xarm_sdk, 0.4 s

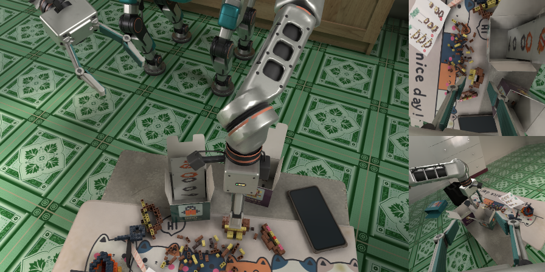R 684 142 300, 24 86 -45, 93 -33 -14, 93. L 767 449 93, 10 3 -99, -95 -30 -10, 56. Camera 1101 532 748, -58 -27 -77, -42 91 -1
right.set_servo_cartesian([683.9, 142.3, 300.3, -162.7, -61.8, 55.0])
right.set_gripper_position(549)
left.set_servo_cartesian([767.5, 449.0, 93.1, -174.2, 0.2, -72.3])
left.set_gripper_position(329)

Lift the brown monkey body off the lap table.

right.set_servo_cartesian([681.9, 157.5, 296.9, -175.3, -73.4, 77.9])
right.set_gripper_position(525)
left.set_servo_cartesian([767.8, 448.2, 90.6, -174.0, 0.1, -72.5])
